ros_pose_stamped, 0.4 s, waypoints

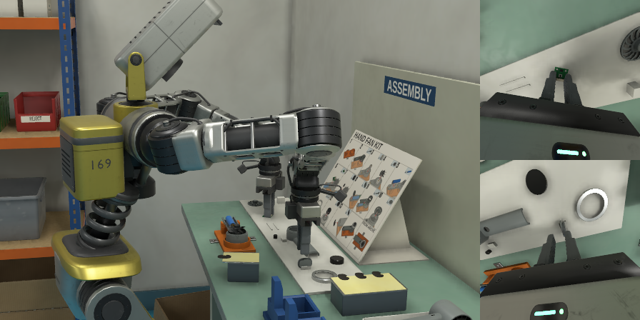R 386 -197 60, 0 1 -100, -30 -95 -1, 20. L 505 182 22, 0 -1 -100, 75 66 0, 17. Base. Camera -391 -1391 604, 44 87 -23, 89 -45 1
right_pose: {position: {x: 0.3864, y: -0.1965, z: 0.0602}, orientation: {x: -0.988, y: 0.152, z: 0.001, w: 0.005}}
right_gripper: {position: 0.0200}
left_pose: {position: {x: 0.5050, y: 0.1815, z: 0.0219}, orientation: {x: 0.410, y: 0.912, z: -0.002, w: 0.002}}
left_gripper: {position: 0.0168}
base: {forward: 0.0000, left: 0.0000, turn_left: 0.000}

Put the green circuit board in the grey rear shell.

right_pose: {position: {x: 0.3878, y: -0.2050, z: 0.0584}, orientation: {x: -0.992, y: 0.127, z: 0.001, w: 0.002}}
left_pose: {position: {x: 0.5052, y: 0.1815, z: 0.0218}, orientation: {x: 0.411, y: 0.912, z: -0.002, w: 0.002}}
left_gripper: {position: 0.0095}
base: {forward: -0.0006, left: 0.0000, turn_left: 0.000}
